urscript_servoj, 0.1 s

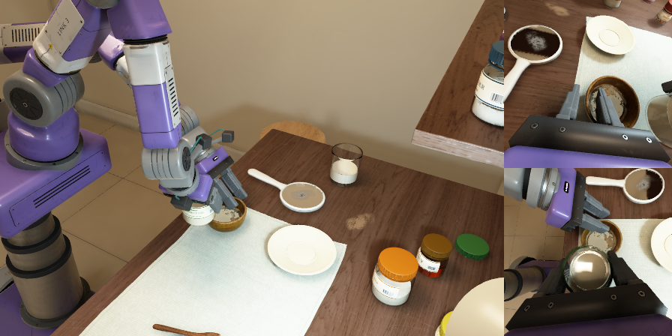R joints 77 17 -18 133 66 42 13, 130 -457 99, 53 11 -84, 20 -98 0, 72. L joints -44 96 31 66 108 -9 17, 240 -482 40, -5 -72 -69, -100 2 5, 32. Torso joints 204. Camera -473 -918 717, 72 40 -57, 49 -87 2
servoj([1.3510, 0.2934, -0.3100, 2.3244, 1.1482, 0.7399, 0.2323]) # right
rq_move(61) # right
servoj([-0.7638, 1.6712, 0.5353, 1.1538, 1.8898, -0.1509, 0.3047]) # left
rq_move(168) # left
set_torso([0.204])

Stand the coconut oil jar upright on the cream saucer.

servoj([1.3485, 0.2908, -0.3107, 2.3223, 1.1441, 0.7406, 0.2394]) # right
rq_move(88) # right
servoj([-0.7617, 1.6677, 0.5343, 1.1576, 1.8892, -0.1493, 0.3054]) # left
